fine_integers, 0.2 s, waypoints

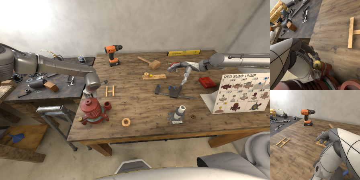R 576 -331 265, -10 61 -79, 98 17 1, 104, tips 8 -18 128, 25 121 130, 6 121 130, -12 122 126. L 591 234 84, -24 0 -97, -69 -71 17, 17, tips 16 -32 134, 29 -72 136, 6 -58 132, -11 -47 60. Base. Camera 132 -10 690, 65 -9 -76, -14 -99 0
57596,-33070,26478,-16532,-19803,-5833,10370,788,-1824,12814,2493,12118,13023,645,12117,13044,-1161,12172,12640,59117,23444,8375,27965,-11577,-3414,1666,1557,-3230,13393,2888,-7214,13624,552,-5819,13166,-1089,-4696,6009,0,0,0

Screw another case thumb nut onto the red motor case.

57653,-33128,26428,-16519,-19787,-5847,10370,749,-1865,12822,2465,12075,13013,653,12122,13010,-1158,12174,12636,59463,23075,8455,27917,-11602,-3369,2232,1507,-2825,13289,2830,-7615,13518,552,-6624,13216,-1089,-4650,6161,-1,-2,-1
